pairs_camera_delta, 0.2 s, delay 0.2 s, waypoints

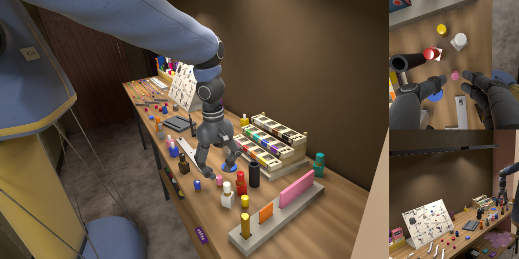R 77 125 702, 14 89 44, -96 22 -15, 31, tips 0 -27 176, 15 26 178, -15 26 178. Base. Camera 1323, -13 -89 -45

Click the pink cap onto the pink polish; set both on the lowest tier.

position x=+5 y=+22 z=+13 grip=-6 thumb thumb_x=+0 thumb_y=+4 thumb_z=+0 index index_x=+0 index_y=-5 index_z=+0 middle middle_x=+0 middle_y=-5 middle_z=+0 | base forward=+0 left=+0 turn_left=+0.0
